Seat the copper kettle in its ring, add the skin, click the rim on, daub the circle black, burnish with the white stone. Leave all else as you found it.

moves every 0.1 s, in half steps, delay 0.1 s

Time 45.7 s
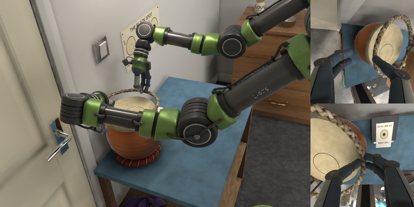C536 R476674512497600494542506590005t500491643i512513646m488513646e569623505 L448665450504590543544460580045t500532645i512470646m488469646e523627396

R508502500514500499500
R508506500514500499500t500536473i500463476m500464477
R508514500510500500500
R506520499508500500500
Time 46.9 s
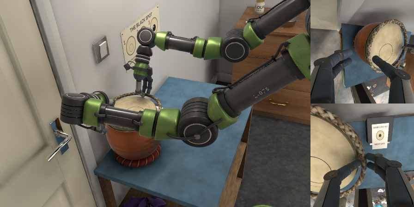C536 R478678512498600505542497591011t500489643i512517647m488518647e570626502 L448665450504590543544460580045t500532645i512470646m488469646e523627396

Rt500483503i500506500m500505500
Rt500482504i500502500
Rt500481504
Rt500481504m500499500
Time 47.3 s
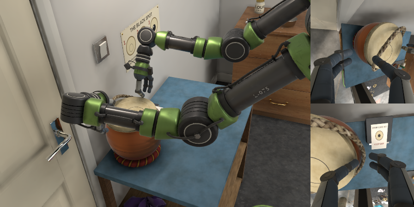C536 R478678513498600505543497590023t500483643i512523647m488524647e570626503 L449664450504590543545460580045t500532645i512470646m488469646e523627396

Rt500480504
Rt500480504
Rt500480504
Rt500479504
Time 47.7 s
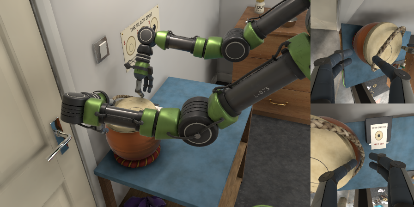C536 R478678513497600505543497590026t500480644i512523647m488523647e570626503 L449664450504590543545460580045t500532645i512470646m488469646e523627396

hold
Rt500479503
R500504488496500501500t500470502i500508500m500508500 L504502503
R497500483489498504500t500468501 L506506511498500498500
R496496477480498508500t500467501m500507500 L512512523499500496500
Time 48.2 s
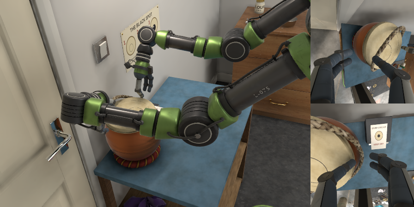C536 R478677513497600504543498590034t500475645i512527647m488526647e570626503 L449665451504590543545460580045t500532645i512470646m488469646e523627396

R493492470471498513500t500470500 L516518534497500493500
R492486468464498518500t500475500 L519520538498500491500
R492482468460496519500 L523522543496500491500
R494480468460496519500t500486500 L524522545496500491500
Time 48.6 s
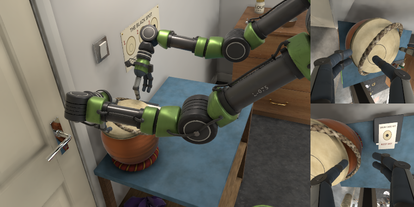C536 R476676510489599489542514590056t500457646i512531647m488531647e572627505 L451667456508591541543460581045t500532645i512470646m488469646e524627398

R493480470460496519500t500491500 L524522545496500491500
R491488472466498516500t500496500 L523526543498500491500
R492504476475498514500t500506500 L518534532
R497520483t500516500 L514538523
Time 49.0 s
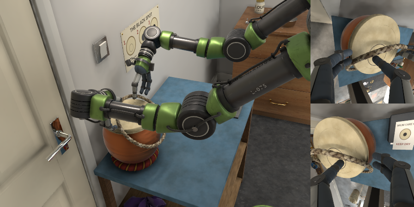C536 R474673505481593469538536585065t500449646i512531647m488531647e574628507 L454671462512591539541459582046t500532645i512470646m488469646e524626402

R500526490t500516500 L510536512
R501526496t500511500 L509532508
R502526500 L507532505m500504501
R502526502498500500500 L505530505
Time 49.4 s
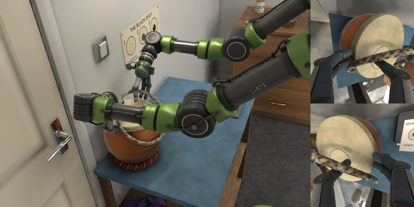C536 R474677503478591465536540584048t500466646i512531647m488531647e574628507 L455677464513591539541460582047t500532645i512470646m488467646e524625403

R504524503 L502524502
R504520501t500501499 L506524501
hold
hold
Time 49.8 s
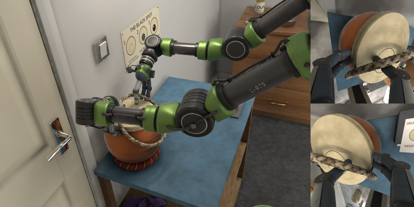C536 R474681504479591465537541584046t500468646i512531647m488530646e573627508 L455681465513591539541459582047t500532645i512467647m488468647e524625404

hold
hold
R502508498m500502501 L502506500t500500501i500503500
R502512498 L502510500
R502514498m500503501 L502514500t500500501i500503500m500502499
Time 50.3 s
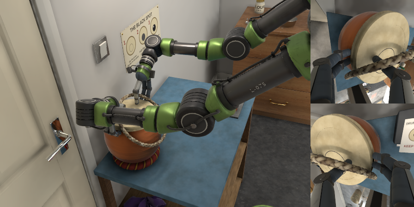C536 R474681504479591465537541584045t500468645i512531647m488529646e573627508 L455681465513591540541459582047t500532645i512468647m488469647e523625404

R503518496 L504518501i500503500
R503518496m500504502
Rm500505503
Rm500506503
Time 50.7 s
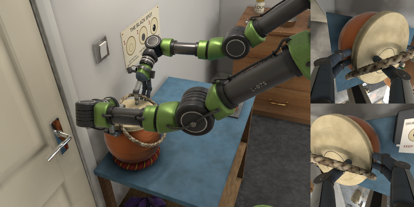C536 R474681504479591465537540584045t500468645i512531647m488528645e572626508 L455681465513591541541458581047t500533645i512469647m488470646e522624404

Rm500507504
Rm500508504
Rt500501501m500509504 Lt500498500m500500501
Rm500510504
Rm500511504 Lt500497501
R501510494 L504510503i500501499
R501476496m500512504 L500476500
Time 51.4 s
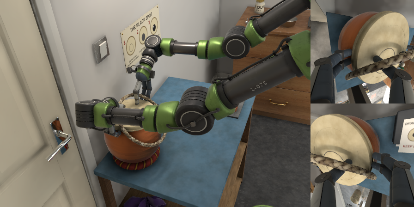C536 R474681504479592466537540584044t500468646i512531647m488528646e572626508 L455681464513590541541458581047t500534645i512470647m488469647e522623404

R500444500m500512504 L497446495t500496500
R509444518m500512503 L488442477m500499500
R520460534m500498499 L483458460
R526500535t500499499m500493497 L490498457t500501500i500501500
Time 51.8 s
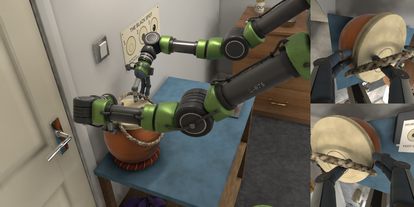C536 R473676505479591465537540584049t500469646i512531647m488539650e573627508 L454677464513591539541459582044t500530646i512470646m488469647e523625403

R520528524m500493497 L494528468i500499501
R505538505 L501538492
R494534489 L506534511m500501500
R488520477m500499500 L512520525t500501500
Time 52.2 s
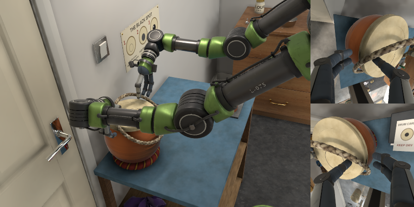C536 R476678509479591465537541584047t500467645i512531647m488532647e575628510 L452678459513591539541459582046t500531646i512469647m488468647e521624401

R491508474 L514508525
R495494481 L513494519
R500486488 L510488510
L507486505
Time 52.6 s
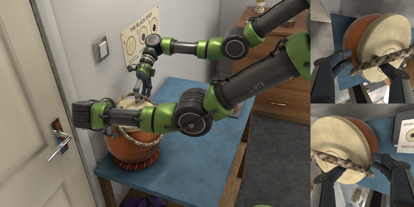C536 R474681506479591465537541584046t500468645i512531647m488531647e573627509 L453681462513591539541459582046t500532646i512469647m488469647e522624403

hold
hold
hold
hold
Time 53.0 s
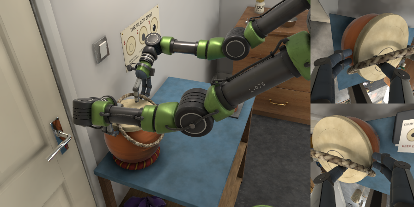C536 R474679505479591465537541584046t500467645i512531647m488531647e573627508 L454679463513591539541459582046t500532646i512469647m488469647e523624403

hold
Rt500501500
R506498499
hold
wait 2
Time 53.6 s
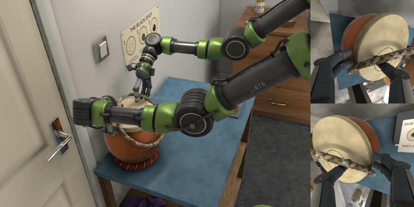C536 R474679505479591465537541584046t500468645i512531647m488531647e574627508 L454679463513591539541459582046t500532646i512469647m488469647e523624403

R502496500
hold
hold
R502496500508496501500t500504500i500495500m500496500
R500492500516490503500t500510500m500495500
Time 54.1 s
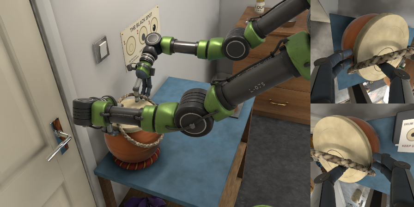C536 R474679505479591465537541584045t500468645i512531647m488531647e574627508 L454679463513591539541459582046t500532646i512469647m488469647e523624403

R500490498528482505500t500499500i500494500m500495500
R498486498535476507500t500497500i500494500m500495500
R499486496541474508500i500495500m500495500
R499484494543472510500t500505499i500497499m500497499
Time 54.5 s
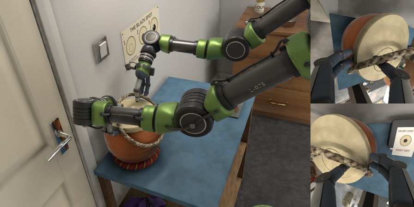C536 R474678505479595476527529592037t500470645i512524647m488525647e573627507 L454679463513591539541459582046t500532646i512469647m488469647e523624403

R501486494544472512500t500522493i500487495m500487495
R501488494544474514500t500504500i500499500m500498500
R501488494543474518500t500501502 L504498499
R503488493543476520500t500505499i500496499m500496500
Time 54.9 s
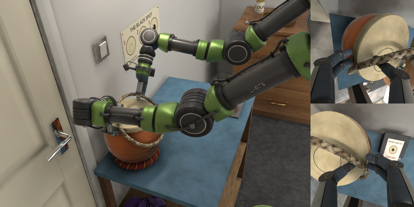C536 R473676505475597496512507599021t500479644i512517645m488518645e573629502 L454679463513591539541459582046t500532646i512469647m488469647e523624403

R506490491543476522500t500515494i500488496m500488496
R508490491542478524500t500498501i500503501m500502501
R507492493542478528500t500493503m500507502
R509492494539478530500t500492504m500508503
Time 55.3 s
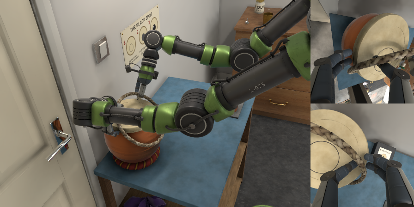C536 R473675504463592514500485599016t500482644i512515645m488516645e577634497 L454679463513591539541459582046t500532646i512469647m488469647e523624403

R509494494537480533500m500504501
R511494496535482533500t500499500m500501500
R511496498529486532500t500501499
R508496500522488526500
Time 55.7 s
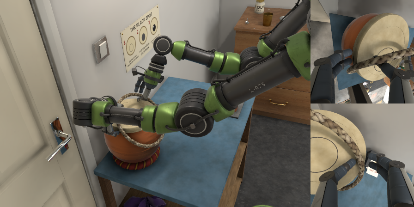C536 R474674503446580526494465594027t500477646i512521647m488522647e586641492 L454679463513591539541459582046t500532646i512469647m488469647e523624403

R506498499
R504498499506496509500
hold
hold
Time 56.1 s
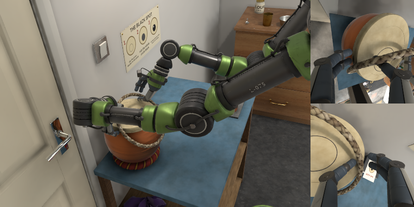C536 R474673503438572529493458590026t500478645i512521647m488521647e592645490 L454679463513591539541459582046t500532646i512469647m488469647e523624403

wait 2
R503500496t500504500i500496500m500496500
R503502493t500505499i500496499m500496499
R504504491t500520492i500484494m500484494
Rt500504500i500495500m500495500
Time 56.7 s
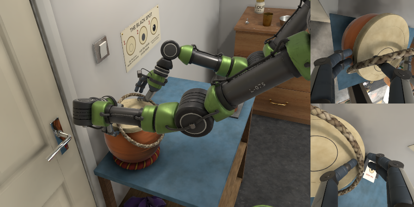C536 R474673503437572529494458590021t500481645i512518647m488519646e592645490 L454679463513591539541459582046t500532646i512469647m488469647e523624403

Rt500495502
Rt500508497i500494498m500493498
Rt500527485i500480490m500479490
Rt500539471i500469481m500469481
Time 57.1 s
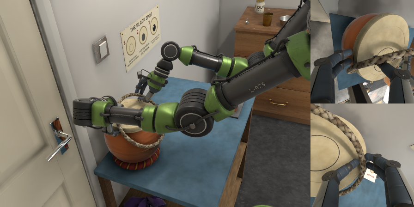C536 R474674502437572530494457590011t500485644i512512646m488513646e592645490 L454679463513591539541459582046t500532646i512469647m488469647e523624403

Rt500536473
Rt500536474i500469482m500468482
hold
hold
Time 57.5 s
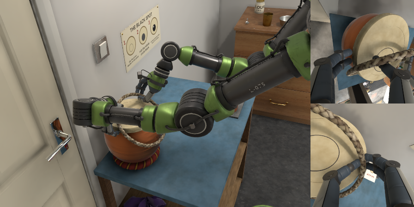C536 R474674502437572530494457590005t500489642i512511644m488512645e592645490 L454679463513591539541459582046t500532646i512469647m488469647e523624403

L510486481t500504500i500496500m500496500
L517474463t500501500i500500499m500500499
R504496501 L524464446t500500499i500501500
R506492499498502498500 L522456439500500502500t500498499m500501500
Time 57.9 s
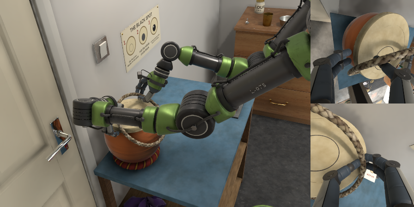C536 R474674502437572530494457590005t500489642i512511644m488512645e592645490 L455678461513591539541459582050t500534646i512467647m488468647e524626402

R513482498496510489500 L500452443503500507500i500501500
R518472499492518480500 L476450453504500511500t500499500
R522466502487524471500 L462452462506500511500
R519466506484528468500 L461458470506500511500
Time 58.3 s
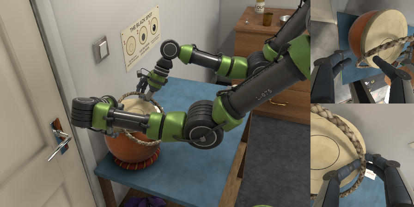C536 R476672502442575531495459591005t500489642i512511644m488512645e591644490 L455671452510591540542460581047t500533645i512469647m488468647e527630397

R515470509482530468500 L468466478504500509500
R508474514481532470500t500535475i500469481m500468480 L479476484502500509500
R505480517479532472500 L489484492
R500486520477532473500 L496490497
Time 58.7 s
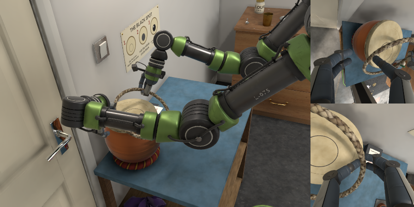C536 R478668503460586531504468595005t500489642i512511644m488512645e584640491 L449666448505590543544460580046t500532645i512469647m488469647e524628395

R498494522474532475500
R494500521472534474500
R492506519472534476500
R492512519471534480500
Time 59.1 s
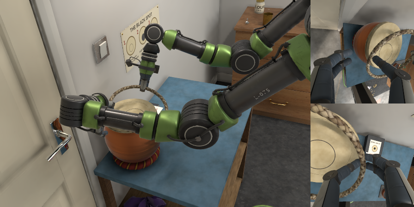C536 R478667506478594525517479596005t500489642i512511644m488512645e576633494 L448665447504590543544460580046t500532645i512469647m488469647e524627395

R493518517471534482500
R495522515470532484500
R495522513474528487500
R499520508479524492500
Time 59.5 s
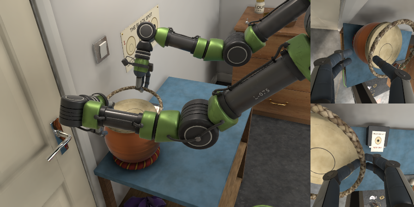C536 R477670508492599512533491594005t500489642i512511644m488512645e571627499 L448665447504590543544460580046t500532645i512469647m488469647e524627395

R499514506487516495500
R502506502
hold
hold
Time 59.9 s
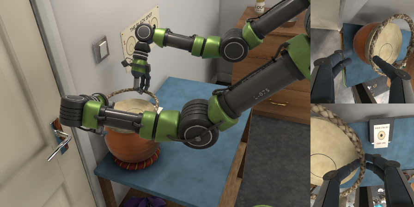C536 R476673509497600504542498591005t500489642i512511644m488512645e569625501 L448665448504590543544460580046t500532645i512469647m488469647e524628395

hold
R505508497502500498500
R505518495505500495500
R505526493505500493500
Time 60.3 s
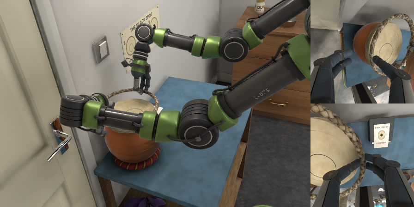C536 R476674509498600504543497590005t500489642i512511644m488512645e569625501 L448665447504590543544460580046t500532645i512469647m488469647e524628395

R503528494
R503526496
R502524498t500534476i500468481m500467480
R504516501
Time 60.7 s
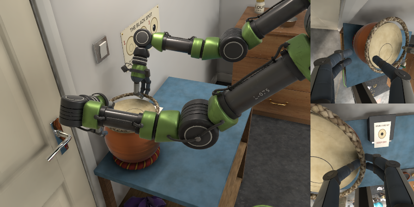C536 R476678508501600506542494590005t500489642i512511644m488512645e568624500 L448665447504590543544460580046t500532645i512469647m488469647e524628395

hold
hold
hold
hold
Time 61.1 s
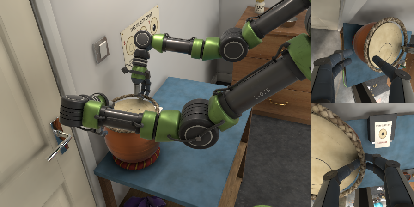C536 R476679508501600506542494590005t500489642i512511644m488512645e568624500 L448665447504590543544460580046t500532645i512469647m488469647e524627395

R504502501502500498500
R504500501504500499500t500527484i500475487m500474487
R504496499t500510496i500491497m500491497
R504494501502500498500t500499500i500501500m500501500
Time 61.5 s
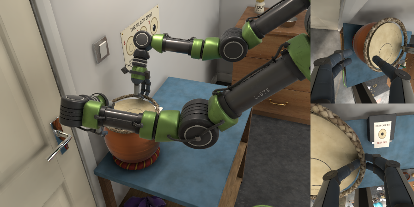C536 R476680508501600508542493590006t500489642i512511645m488512645e568624500 L448665447504590543544460580046t500532645i512469647m488469647e524627395

R504494501t500498500i500502500m500502500
Rt500497500i500503500m500503500
Rt500497500i500503500m500503500
Rt500491501i500508500m500507500
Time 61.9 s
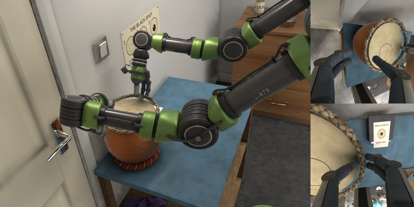C536 R476679508502600508542492590012t500486643i512515645m488515645e568624500 L448665448504590543544460580046t500532645i512469647m488469647e524627395

Rt500492502i500508501m500507501
Rt500493502m500506501
Rt500494502i500504501
Rt500494502
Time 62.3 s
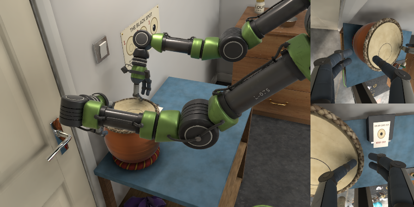C536 R476679508502600508542492590026t500479644i512522646m488522646e568624500 L448665447504590543544460580046t500532645i512469647m488469647e524627395

Rt500494502
Rt500494502
Rt500494502m500501500
Rt500494502
Rt500494502
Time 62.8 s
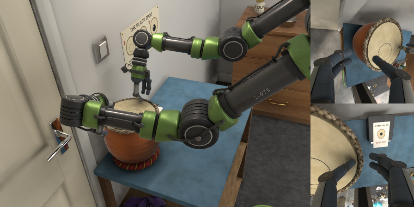C536 R476678508502600508542492590030t500476645i512524646m488524646e567623500 L448665448504590543544460580046t500532645i512469647m488469647e524627395

hold
hold
Rt500495501
hold
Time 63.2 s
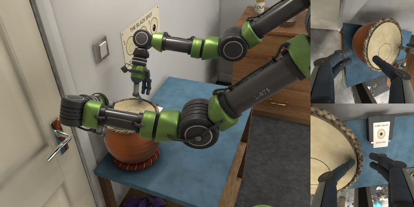C536 R476678508502600508542492590032t500475646i512524646m488524646e567623500 L448665448504590543544460580046t500532645i512469647m488469647e524627395

hold
hold
hold
hold
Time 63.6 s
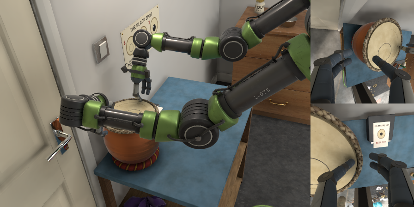C536 R476678508502600508542492590033t500474646i512524646m488524646e567623500 L448665448504590543544460580046t500532645i512469647m488469647e524627395

Rt500496500
Rt500497500
hold
R502500498498500502500t500490500i500507500m500507500 L504500503
R503496496491500506500t500489500 L506502511500500498500
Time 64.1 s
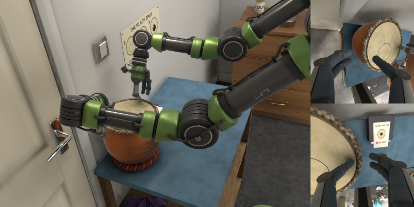C536 R476678508502600508542492590034t500473645i512524646m488524646e567623500 L448665447504590543544460580046t500532645i512469647m488469647e524627395

R501492494482500511500t500489500i500506500 L512506523499500496500
R500486492473500515500 L516510534497500493500
R498480489466498520500t500502500 L519514542495500493500
R496478489461498521500t500505500 L522516545496500491500
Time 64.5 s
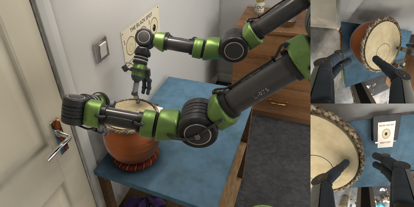C536 R476677507496600498542503591052t500462645i512531646m488531646e569625501 L449666451506591542544460580046t500532645i512469647m488469647e524627396

R496478489459498523500t500506500 L522516547496500491500
R496478489457498523500 L522516547498500491500
R496484487461498521500 L520518544497500493500
R496500487468500516500 L519526538497500493500
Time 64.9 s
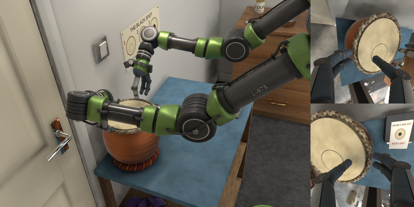C536 R474674505485596477539528588046t500468646i512531646m488531646e572627505 L452669458511591540542459581046t500532645i512469647m488469647e524626400

R496514487479500512500 L515534529
R498522491 L511534518
R499526494 L506532509
R503526496498500502500 L504528503
